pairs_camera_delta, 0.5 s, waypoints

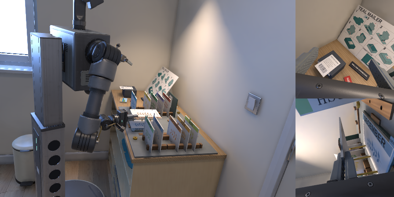R -75 113 1339, 82 -9 56, -12 94 33, 4. L -181 -292 1772, 47 29 83, 79 27 -55, 110. Base. Camera 652, 12 -94 -33

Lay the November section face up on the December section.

R: position x=-2 y=+11 z=+4 rotation rx=+0.1 ry=-0.5 rz=-0.2 grip=-4 | L: position x=+0 y=+0 z=+0 | base forward=+0 left=+0 turn_left=+0.0
